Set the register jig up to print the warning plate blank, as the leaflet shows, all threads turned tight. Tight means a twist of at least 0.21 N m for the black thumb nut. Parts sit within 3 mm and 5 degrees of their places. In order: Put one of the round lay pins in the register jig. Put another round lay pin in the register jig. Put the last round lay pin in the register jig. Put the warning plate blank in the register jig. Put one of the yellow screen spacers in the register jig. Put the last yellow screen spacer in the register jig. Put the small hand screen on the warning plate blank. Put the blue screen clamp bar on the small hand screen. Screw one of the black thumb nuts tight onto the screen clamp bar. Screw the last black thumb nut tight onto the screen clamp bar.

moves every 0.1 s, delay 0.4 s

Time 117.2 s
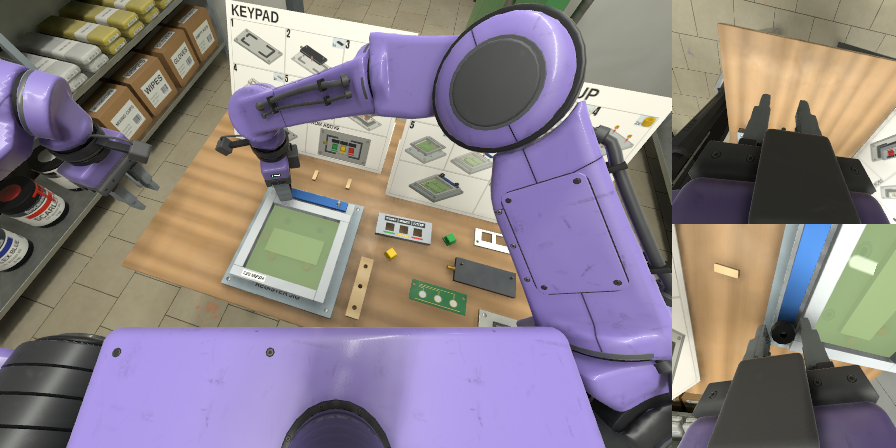C563 R470629338501600500516500401042e533535299 L406611322500600500531500595036e365569250 E500564

R501500501500426500500e517521515
R500500500500426500500
R500500500500425500500e515524513
R500500500500425500500
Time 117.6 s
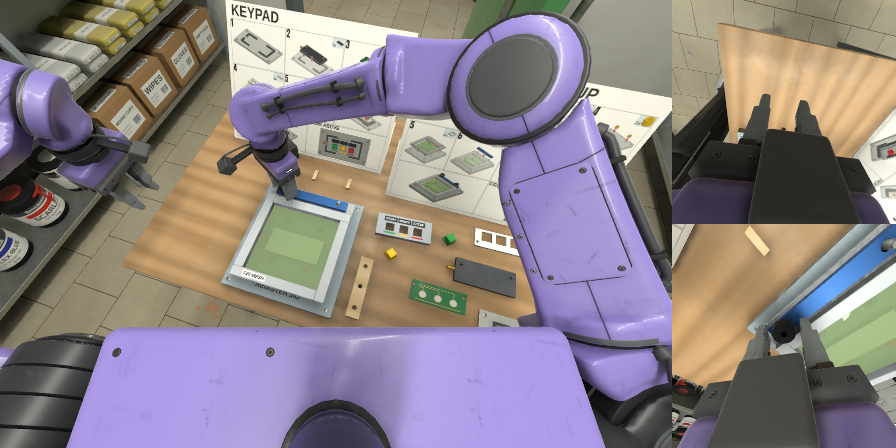C563 R470629338500600500571500430042e538539303 L406611322500600500531500595036e365569250 E500564

R501500500500425500500e512524511
R501500501500426500500
R501500501500426500500e510525509
R500500501500426500500
